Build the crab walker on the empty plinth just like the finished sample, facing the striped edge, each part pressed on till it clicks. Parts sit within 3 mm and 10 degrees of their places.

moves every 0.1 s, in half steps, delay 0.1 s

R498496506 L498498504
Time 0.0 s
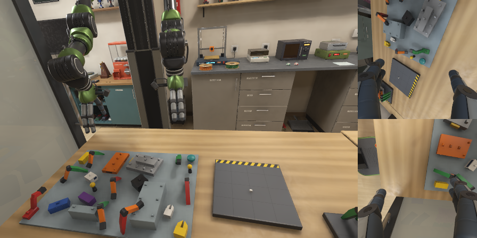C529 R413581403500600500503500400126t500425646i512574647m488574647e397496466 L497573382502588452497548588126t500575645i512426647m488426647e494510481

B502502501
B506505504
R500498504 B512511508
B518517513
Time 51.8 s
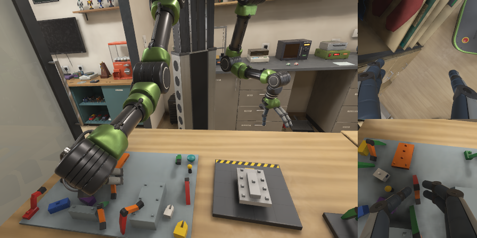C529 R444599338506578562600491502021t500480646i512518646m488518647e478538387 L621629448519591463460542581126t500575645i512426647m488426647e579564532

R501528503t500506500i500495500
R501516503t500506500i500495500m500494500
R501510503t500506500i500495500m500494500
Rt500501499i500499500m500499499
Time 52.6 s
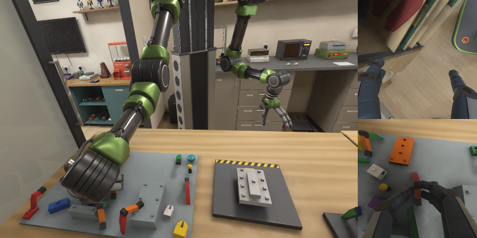C529 R444604339506578562600491502006t500489644i512512646m488512646e478536386 L621629448519591463460542581126t500575645i512426647m488426647e579564532

R501498503t500531480
R501492503
R501486503t500530481
R501472503
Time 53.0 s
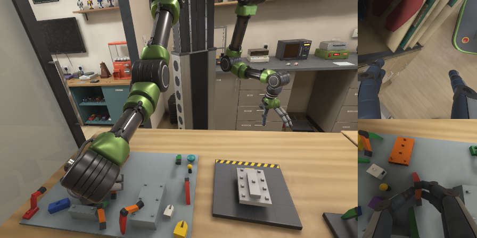C529 R444604338506578562600491502006t500489644i512512646m488512646e478537386 L621629448519591463460542581126t500575645i512426647m488426647e579564532

R502462505
R501466503
hold
R501490503
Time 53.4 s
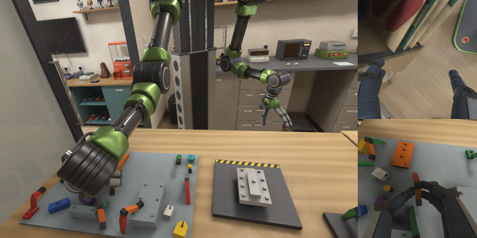C529 R444599338505579562600491502006t500489644i512512646m488512646e478539388 L621629448519591463460542581126t500575645i512426647m488426647e579564532

hold
hold
hold
R500494504 L501496503
R500484504e500488500 L501488503e501488498
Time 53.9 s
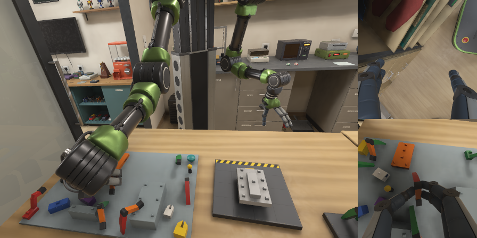C529 R444599338506578562600491502006t500489644i512512646m488512646e478539387 L621629448519591463460542581126t500575645i512426647m488426647e579564532

R501470503i500473485m500472485e500472500 L499474502e501474498
R501454503e501456498 L499458502e501458498
R501440503e500448500 L499442502e500448500
R501434503e502444501 L501434503e500444500
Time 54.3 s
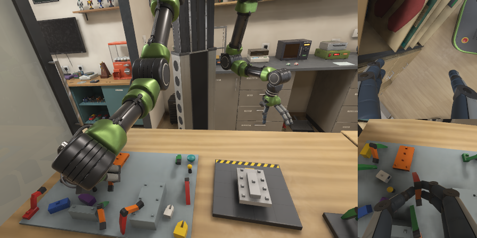C529 R444594339506578562600491502006t500489644i512512646m488512646e478536388 L621624448519591463460542581126t500575645i512426647m488426647e579561532

R501432503e502444501 L501432503e500444500
R501438503e500444500 L501440503e501444498
R501440503e501444498 L502442501e501444498
R501442503e501442498 L502444501e501444498
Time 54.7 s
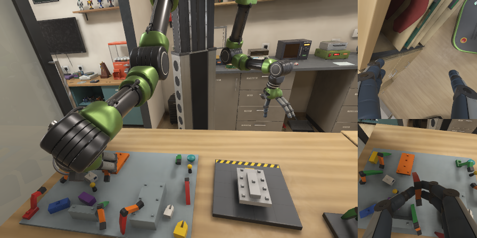C529 R444584339506579562600491502006t500489644i512512646m488512646e478527388 L621614448519591463460542581126t500575645i512426647m488426647e579552532

R501442503t500529482m500472484e501442498 L502442501e501444498
R501442503e501442498 L501444503e500444500
R500442504e501442498 L501444503e500444500
R500440504e501442498 L501444503e500442500
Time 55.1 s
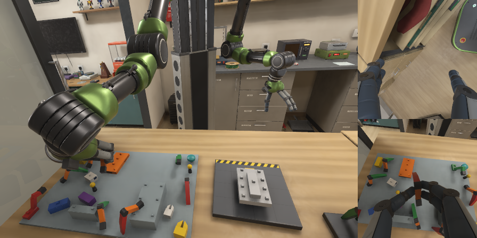C529 R444575338506578562600491502006t500489644i512512646m488511646e479518388 L621605448519591463460542581126t500575645i512426647m488426647e579543532

R500440504e501440498 L501442503e500442500
R501440503e501440498 L501442503e500442500
R501442503e501440498 L501444503e500442500
R501452503e500438496 L501454503e501442498
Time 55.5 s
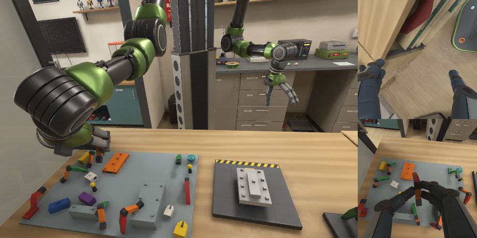C529 R444566339506578562600491502006t500489644i512512646m488511646e478509388 L621596448519591462460542581126t500575645i512426647m488426647e579534532

R501466503e500450496 L501468503e501454498
R501480503
hold
Ri500472484
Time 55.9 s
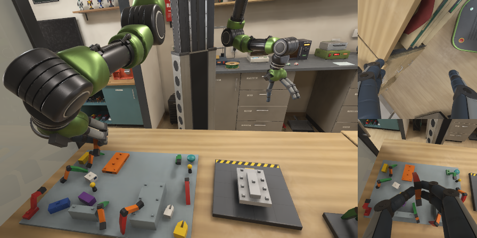C529 R444562339506578562600491502006t500489644i512512646m488511646e478501388 L621592448519591463460542581126t500575645i512426647m488426647e579527532

hold
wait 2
R511496505488504503500
R522496505475510509500
R534496508452514515500
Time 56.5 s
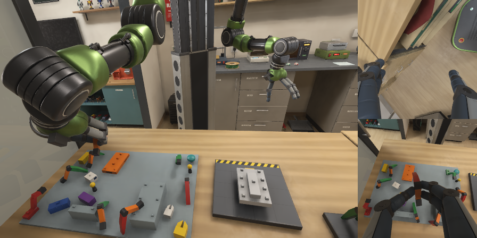C529 R445561338506579561600492502005t500489644i512512646m488511646e479502388 L621591448519591463460542581126t500575645i512426647m488426647e579526532

R542494509436518518500
R554494512424522515500
R565494510420526509500
R581494509421530497500
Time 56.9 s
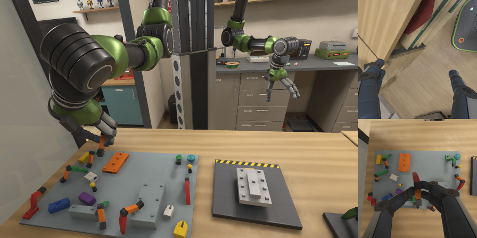C529 R450562338502594534600500494005t500489644i512512646m488511646e484515403 L621591448519591463460542581126t500575645i512426647m488426647e579526532

R595494506426536484500t500529483
R609496505435538470500
R620498503443540460500
R625498503451542451500
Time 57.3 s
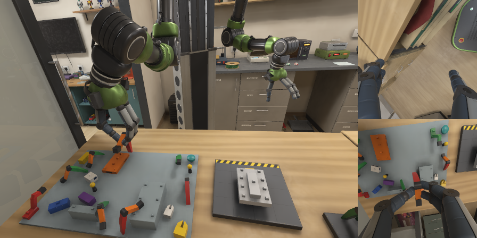C529 R464561338509599493597490478005t500489644i512512646m488511646e489525421 L621591448519591463460542581126t500575645i512426647m488426647e579526532

R630498501460542446500
R633500500469542441500
R635500499478542439500
R637502500485544437500
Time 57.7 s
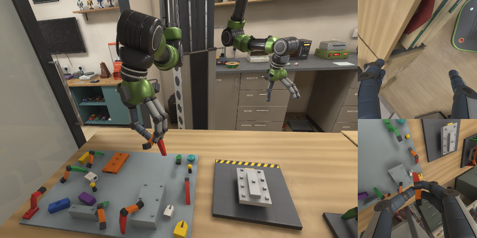C529 R485561337529589465583458464005t500489644i512512646m488511646e492529433 L621591448519591463460542581126t500575645i512426647m488426647e579526532

R639502501494546439500
R642502499502548440500
R642502498509548443500
R642506498516550446500
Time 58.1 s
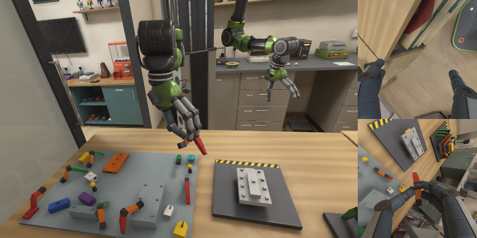C529 R507561336545574450555433450005t500489644i512512646m488511646e494530439 L621591448519591463460542581126t500575645i512426647m488426647e579526532

R642510498521552450500
R642516498528554455500
R643520496534554462500
R639530496542554472500
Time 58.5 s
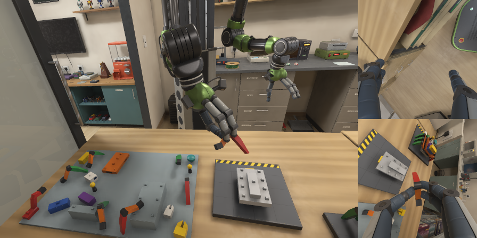C529 R529563335548566443519428433005t500489644i512512646m488511646e496530439 L621591448519591463460542581126t500575645i512426647m488426647e579526532

R633542494549554482500
R617556496558550496500
R601566493565542510500
R579576493570534524500
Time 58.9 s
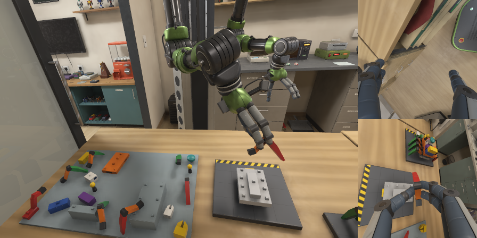C529 R550569334540574446488446417005t500489644i512512646m488511646e501528431 L621591448519591463460542581126t500575645i512426647m488426647e579526532

R560584493570526530500t500528484i500472483m500472484
R538588497557516529500
R522584500543510523500
R509570504
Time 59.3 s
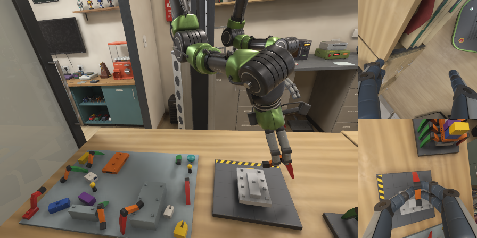C529 R561583332522594472479477405005t500489644i512512646m488511646e512518411 L621591448519591463460542581126t500575645i512426647m488426647e579526532

R502552505
R498532506
R498518504
hold
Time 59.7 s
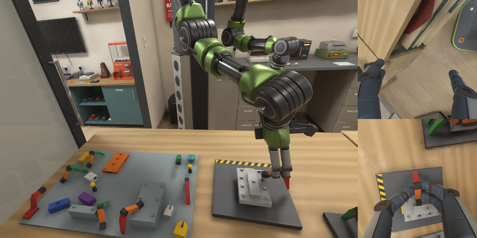C529 R562593333516597482478486404006t500489644i512511645m488511646e516512403 L621591448519591463460542581126t500575645i512426647m488426647e579526532

R500502500
hold
hold
hold
